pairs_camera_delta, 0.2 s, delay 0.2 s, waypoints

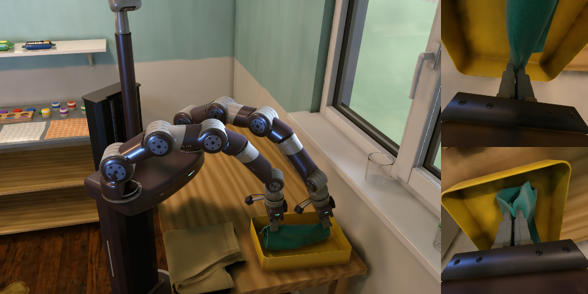R 197 294 1461, 7 82 57, -12 -56 82, 8. L 396 286 1487, 31 76 57, -15 -55 82, 7. Base. Camera 1074, 1 -87 -49

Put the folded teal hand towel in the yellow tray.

R: position x=+5 y=+32 z=-5 rotation rx=+1.1 ry=-0.1 rz=+0.3 grip=-4 | L: position x=+5 y=+32 z=-5 rotation rx=+1.0 ry=+0.1 rz=-0.1 grip=-2 | base forward=+0 left=+0 turn_left=-0.1
